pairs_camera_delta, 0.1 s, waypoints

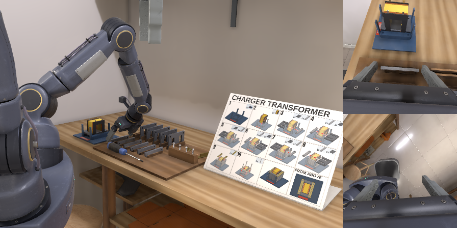R -39 -140 598, -3 97 25, 20 25 -95, 110. L -221 93 1449, -50 62 60, 68 -16 72, 110. Base. Camera 493, 3 -97 -25

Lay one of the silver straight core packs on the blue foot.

R: position x=+0 y=+0 z=+0 rotation rx=+0.0 ry=+0.0 rz=-0.1 | L: position x=-1 y=+0 z=+0 rotation rx=+0.2 ry=+0.2 rz=-0.4 grip=-4 | base forward=+0 left=+0 turn_left=+0.0
